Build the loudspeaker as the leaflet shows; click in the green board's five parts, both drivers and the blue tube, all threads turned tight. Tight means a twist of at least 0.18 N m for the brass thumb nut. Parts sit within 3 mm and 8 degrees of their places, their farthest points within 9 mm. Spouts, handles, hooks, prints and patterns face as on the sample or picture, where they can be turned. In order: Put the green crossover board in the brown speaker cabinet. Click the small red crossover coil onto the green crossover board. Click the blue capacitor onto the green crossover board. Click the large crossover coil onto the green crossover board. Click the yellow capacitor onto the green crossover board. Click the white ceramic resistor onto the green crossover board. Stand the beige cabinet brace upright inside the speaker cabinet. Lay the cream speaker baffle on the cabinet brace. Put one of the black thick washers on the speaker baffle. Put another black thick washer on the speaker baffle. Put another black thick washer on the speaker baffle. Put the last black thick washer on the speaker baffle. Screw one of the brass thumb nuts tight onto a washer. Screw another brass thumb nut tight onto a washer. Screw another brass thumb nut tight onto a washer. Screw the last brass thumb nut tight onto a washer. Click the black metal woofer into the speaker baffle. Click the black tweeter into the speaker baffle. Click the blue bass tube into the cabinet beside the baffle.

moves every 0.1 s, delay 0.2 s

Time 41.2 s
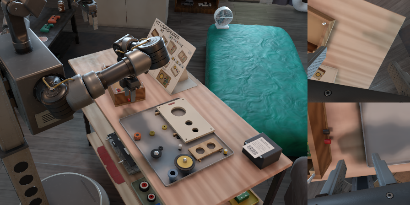C540 R472745553500600501558500419046e501652505 L412699657500600500441500580110e351620644

R514523434499501501500
R513526437
R512527444500501500500e510521447
R509525458500501500500
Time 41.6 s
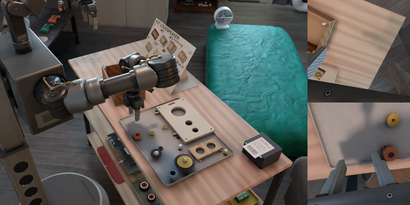C540 R479754524500600500557500418046e511657483 L412699657500600500441500580110e351620644

R505520475
R502512489
hold
hold
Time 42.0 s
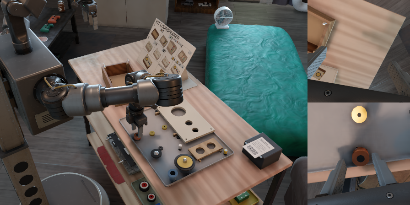C540 R483763509499600500556501417046e514665466 L412699656500600500441500580110e351620644

hold
hold
R501504500500502500500
R501508500500503500500
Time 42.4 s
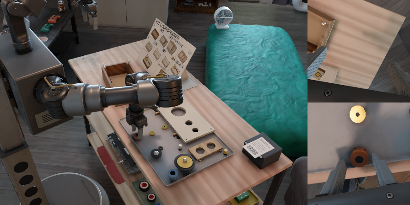C540 R483763509500600500556500417046e514666466 L412699657500600500441500580110e351620644

R500511500
R500509500
R500506500
hold
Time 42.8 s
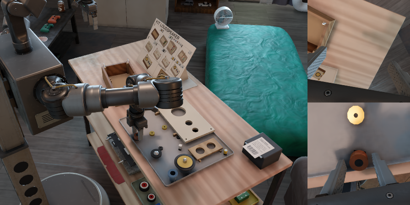C540 R483766509500600500554500416046e514668466 L412699657500600500441500580110e351620644

hold
R500500500500500500460
R500500500500500500460
R500500500500500500460
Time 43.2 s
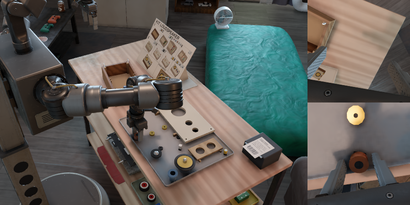C540 R483767509500600500554500416046e514669466 L412699657500600500441500580110e351620644

R500500500500500500468
R500499500
R500492500
R500485500
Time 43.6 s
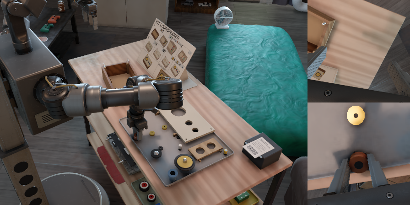C540 R483767509500600500554500416031e514669466 L412699657500600500441500580110e351620644

R499482500
R499484499
R500489499
hold
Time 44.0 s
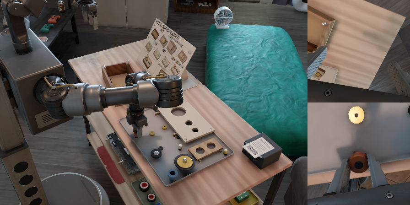C540 R483762509500600500554500416031e514666465 L412699657500600500441500580110e351620644

hold
hold
R501496510
R502492521
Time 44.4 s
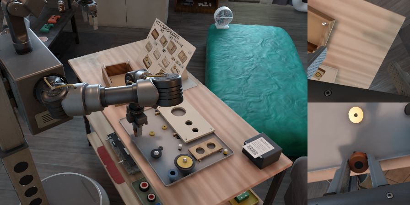C540 R483760509500600500554500416031e514664465 L412699657500600500441500580110e351620644

R504486536
R505482548e494482540
R506478556
R506476559
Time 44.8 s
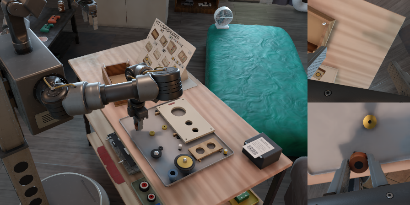C540 R484757519500600500554500416031e513662471 L412699657500600500441500580110e351620644

R506476560
R506476560
R507476560
R507477559
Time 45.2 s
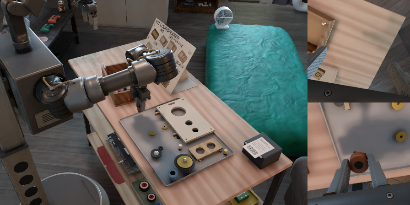C540 R486748542499600500554500416031e509655488 L412699657500600500441500580110e351620644

R506478557
R505480552
R504484540
R503489527
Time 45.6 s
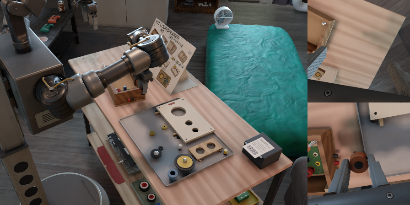C540 R488739564499600500554500416031e501650506 L412699657500600500441500580110e351620644

R502494513
hold
hold
hold
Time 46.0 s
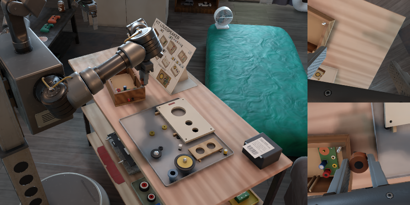C540 R488735574500600500554500416031e494648515 L412699657500600500441500580110e351620644

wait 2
R500500500 B500500501
B500500511
B500500528
R498499501 L498500501 B500500546
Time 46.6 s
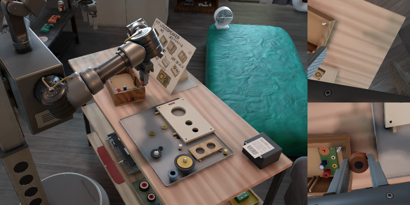C540 R488735574500600500554500416031e494648515 L412699657500600500441500580110e351620644

B500500556
R497499502 L496500502 B500500555
B500500546
B500500529
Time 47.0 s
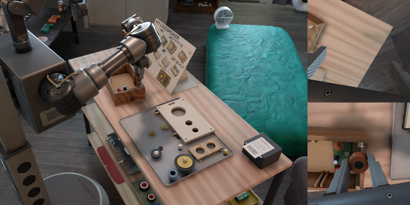C540 R480735588499600500563500422031e492648530 L394699661500600500432500573110e335620641

L504499497
R503500498
L503500499
hold
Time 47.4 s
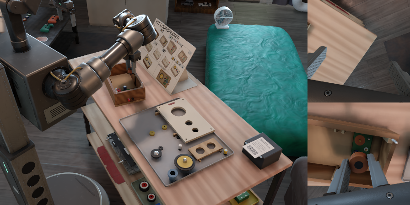C540 R471735598500600500570500429031e489648542 L378699663500600500425500566110e322620638

hold
hold
hold
hold
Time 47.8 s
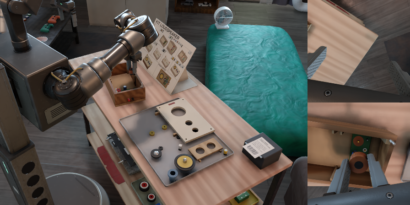C540 R472735598500600500570500428031e489648541 L380699663500600500425500567110e323620638

R500508500e499502502
R500518500e500507503
R499530500
R499535500
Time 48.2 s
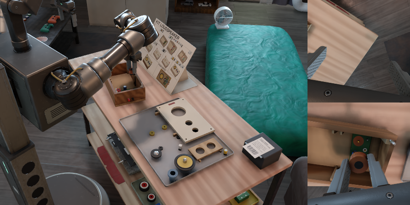C540 R472735598500600500570500428031e489648541 L380699663500600500425500567110e323620638

R500531500
R501522500
R500511500
R500504499
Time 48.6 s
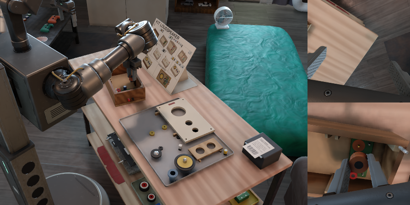C540 R471748598500600500570500428031e490656544 L380699663500600500425500567110e323620638

hold
R500500499
hold
R500504500
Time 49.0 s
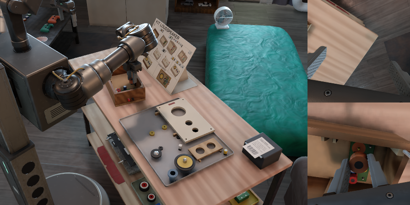C540 R471751598500600500570500428031e490658544 L379699663500600500425500567110e323620638

R500512500
R500519500500499500500
R500523500
R500520500
R500515500
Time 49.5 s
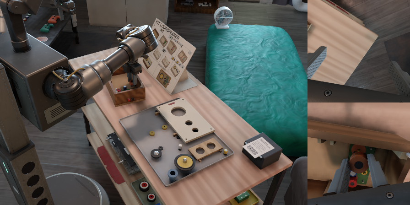C540 R471755598500600500570500429031e490661545 L379699663500600500425500567110e323620638

R500509500
R499508500
R499505500
R500503500
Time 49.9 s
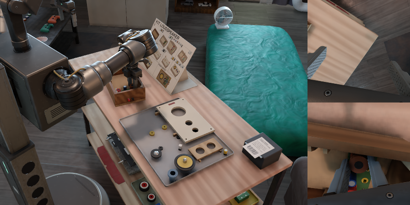C540 R472762598500600500570500429031e490665545 L380699663500600500425500567110e323620638

hold
hold
R500507500
R500511500
R500516500
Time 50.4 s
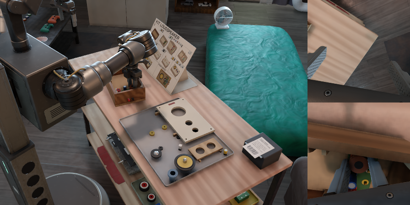C540 R471763598500600500570500429031e490666546 L379699663500600500425500567110e323620638

R500520499
R500521499
hold
hold
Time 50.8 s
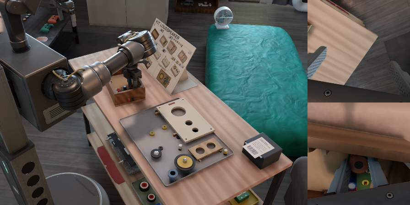C540 R471763598500600501570500429031e489667546 L379699662500600500425500567110e323620638

hold
R500514499
R500509499
R500505499
R500502499499500501510
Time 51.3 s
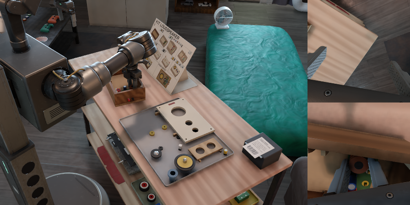C540 R471763598501600501570500429031e489667546 L379699662500600500425500567110e323620638

R500501499499500501507
hold
R499499500
R499497500
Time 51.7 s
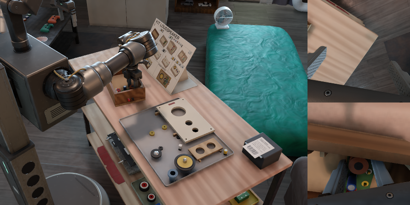C540 R472764598500600500570500429041e490667546 L380699663500600500425500567110e323620638

R500487500
R501474499
R505457495500499500500e504466489
R511446488500498500491
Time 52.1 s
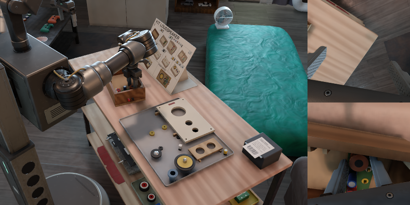C540 R471762598500600500570500429038e490666546 L379699663500600500425500567110e323620638

R525450474500496500500
R537465461500493500500
R546483452500491500500
R550494448500490500500
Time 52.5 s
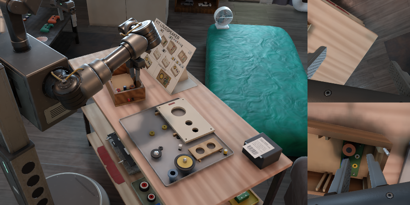C540 R476744593500600500572500431029e494652538 L379699663500600500425500567110e323620638

R550500447500490500500e530494445
R550500447500490500500e525495446
R549500448499490500500e521496447
R550500447499491500500e518499448
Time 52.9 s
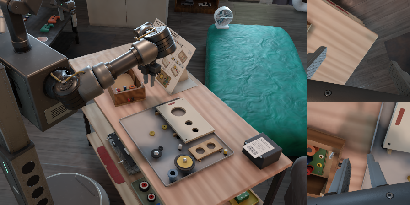C540 R495740574500600501580500441029e507648518 L380699663500600500425500567110e323620638

R550501447499491500500e515500448
R549501448500490500500e511501450
R549503448500490500500
R549505448500490500500
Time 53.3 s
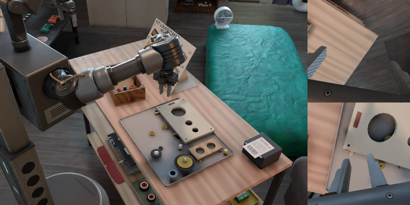C540 R517740552500600500588500453029e515647497 L380699663500600500425500567110e323620638

R550509448500491499500e508517458
R550513448500490499500e506517463
R549517448499490500500e505520470
R548519449499490500500e503519474
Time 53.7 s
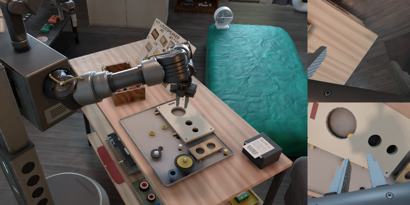C540 R534741535499600501593501464029e519650479 L379699663500600500425500567110e323620638

R548519450500491499500e503522477
R548519450500491499500e503523484
R549520449500490499500e503523492
R548521451500490499500e503523500
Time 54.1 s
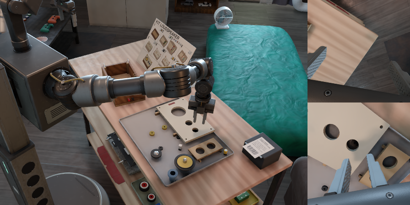C540 R556749513499600500597501477029e520658469 L380699663500600500425500567110e323620638

R546522453500491499500e504527510
R542522457500492500500e505530523
R531521468499494500500e504528527
R520519481499495499500e501524522
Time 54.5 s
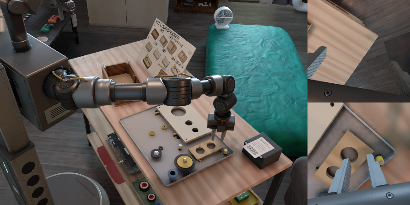C540 R575757494499600501599501489029e522667468 L380699663500600500425500567110e323620638

R509510493e500513511
R503504498
hold
hold
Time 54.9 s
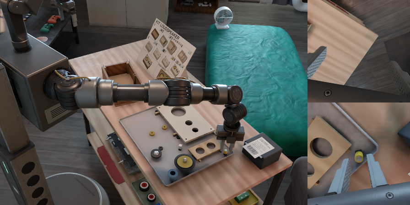C540 R582764486499600500600501495029e522676476 L380699663500600500425500567110e323620638

hold
R500500500500508500500
R500501498500515500500
R500507498500514500500
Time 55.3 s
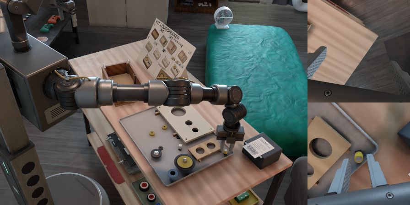C540 R582764487500600500600500494029e522677476 L380699663500600500425500567110e323620638

R500513499500508500471
R500511501
hold
R500500500
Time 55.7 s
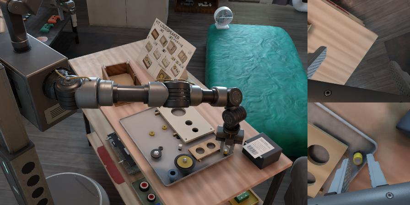C540 R582766486500600500598500479029e522679477 L379699663500600500425500567110e323620638

hold
hold
R500498500
R500492500
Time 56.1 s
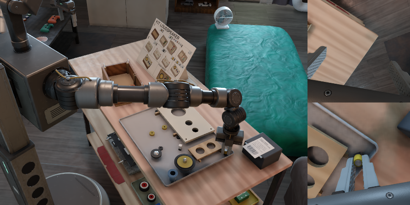C540 R582767486500600500598500478014e522680477 L379699663500600500425500567110e323620638

R500485500
R500482500
R499484500
R499490500
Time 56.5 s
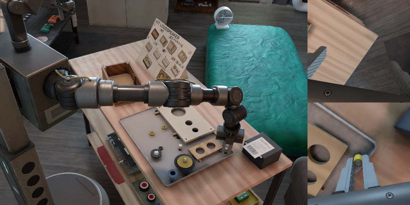C540 R582765486500600500598500479014e522678477 L380699663500600500425500567110e323620638

hold
hold
hold
hold
R491498508500499500500
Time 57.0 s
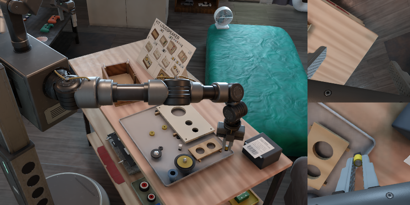C540 R582760486499600500598500479014e522675476 L380699663500600500425500567110e323620638

R480497517500498500500
R466493529500496500500
R455491537501495500500
R448489544501494500500
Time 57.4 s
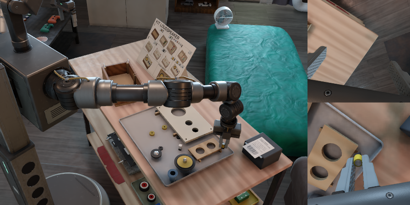C540 R577760490500600499598500480014e522673472 L380699663500600500425500567110e323620638

R446490546500494500500
R445491548500493501500
R445491547500494501500e500486510
R445491546500494501500e501485519
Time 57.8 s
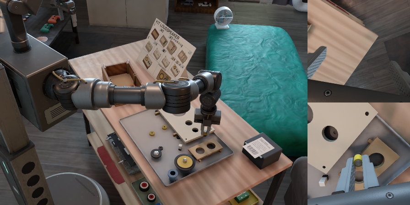C540 R560756504501600500599499487014e521668462 L379699662500600500425500567110e323620638

R444491547500494501500e501485526
R444491547500494501500
R444492548500494501500e500486537
R445491547500494501500e498484543
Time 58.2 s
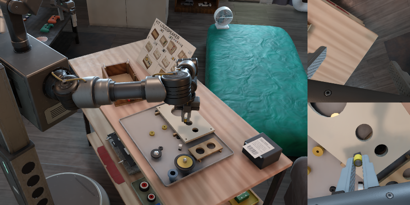C540 R539753522501600500600499495014e521663467 L379699663500600500425500567110e323620638

R445491547500493501500e496485547
R444491546500493501500e493489551
R444491547500494501500
R445491546500494501500
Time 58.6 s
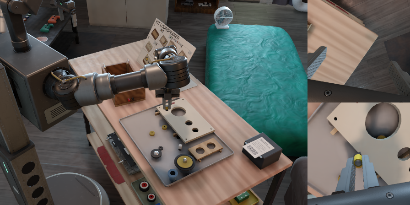C540 R514749542501600500600499505014e520658483 L380699663500600500425500567110e323620638

R446491546500494501500e481486557
R446491546500494500500e475481559
R446490546500494500500e471483558
R445491547500494500500e469491557
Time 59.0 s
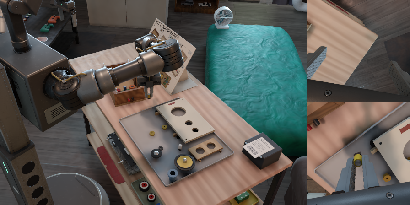C540 R495746557500600500599500512014e515654505 L380699663500600500425500567110e323620638

R446494546500494500500e467496554
R450504543501494500500e466503551
R455515538501495501500
R470522525
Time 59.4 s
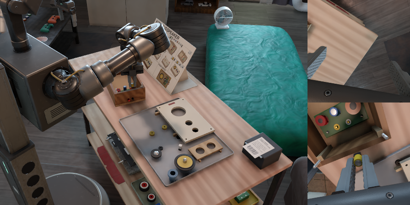C540 R474742575501600499598500520014e502649527 L379699663500600500425500567110e323620638

R486523513500498500500
R497516503
hold
hold
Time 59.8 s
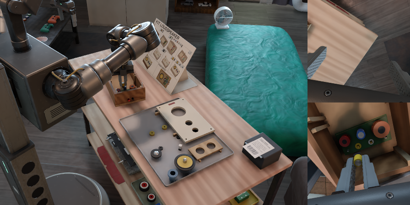C540 R460751586500600499597500525014e493655540 L379699663500600500425500567110e323620638

hold
hold
R500508500
R500517499
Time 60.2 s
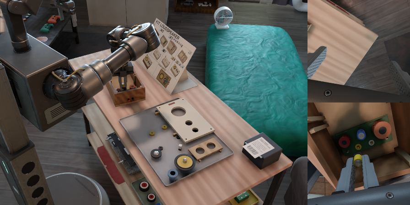C540 R460751586500600500597500525014e492656541 L379699663500600500425500567110e323620638

R500523499
R500523500
R500518500
R500512499
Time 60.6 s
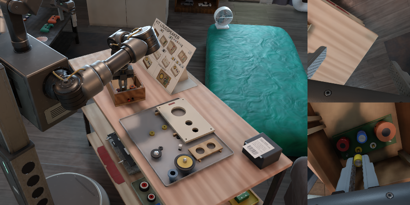C540 R460758586500600500597500526014e492660542 L380699663500600500425500567110e323620638

R500508500
R500507500
R500505500
hold
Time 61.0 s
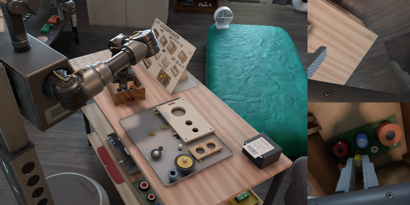C540 R460762586500600500597500526014e492664543 L379699663500600500425500567110e323620638

hold
R500506500
R500511500
R500516500
R501519500
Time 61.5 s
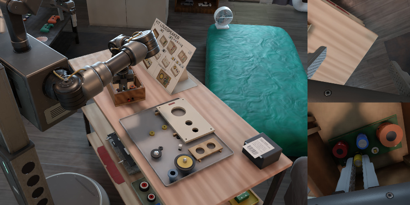C540 R460763586500600500597500525014e492665543 L379699662500600500425500567110e323620638

R501520500
R501520499499500501500
hold
hold
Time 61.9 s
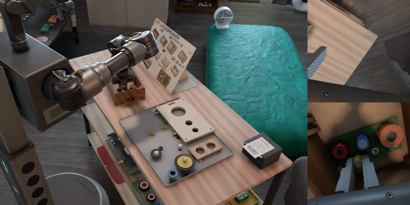C540 R460764586501600501597499525014e492665543 L379699662500600500425500567110e323620638

R500513499
R500509499
R500504499
R500501499499500501510
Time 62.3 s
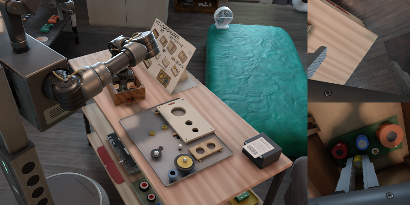C540 R460764586501600501597499525014e493666543 L379699662500600500425500567110e323620638

R500500499499500500507
hold
hold
R500498500
